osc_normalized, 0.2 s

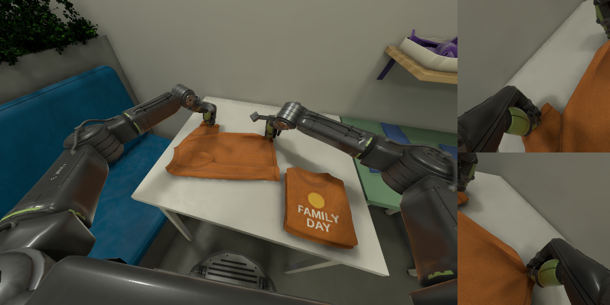R 619 -86 31, 6 2 -100, 100 7 6, 0, tips 15 41 125, 21 52 126, 2 48 125, -13 46 122, -27 48 109. L 670 182 29, 4 -2 -100, -91 41 -5, 0, tips 14 -39 125, 22 -51 126, 2 -48 125, -12 -47 122, -28 -49 109. Base. Head 9 49. Camera 101 12 491, 65 10 -75, 15 -99 0

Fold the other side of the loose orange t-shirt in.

[0.080, 0.030, 0.001, -0.003, -0.033, 0.037, 1.00, 0.000, 0.000, 0.000, 0.000, 0.000, 0.000, 0.000, 0.000, 0.000, 0.000, 0.000, 0.000, 0.000, 0.000, 0.000, 0.042, 0.036, 0.000, -0.008, -0.024, 0.037, 1.00, 0.000, 0.000, 0.000, 0.000, 0.000, 0.000, 0.000, 0.000, 0.000, 0.000, 0.000, 0.000, 0.000, 0.000, 0.000, 0.000, 0.000, 0.000, 0.000, 0.000]
